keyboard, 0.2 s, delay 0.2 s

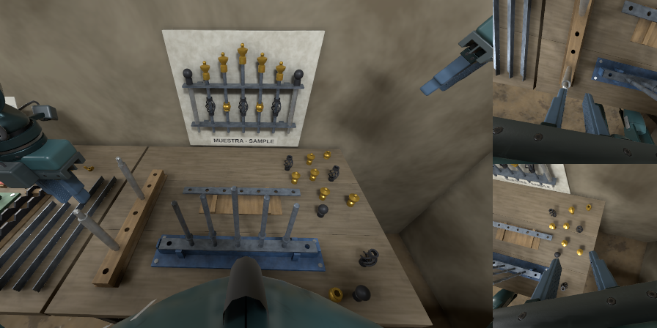R 376 145 379, -18 91 37, 91 0 42, 44. L -336 299 228, 0 100 1, 100 0 -2, 26. Base. Head 0 43. Camera 563, 0 69 73, 100 0 0

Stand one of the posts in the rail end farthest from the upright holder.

L> a2 f1
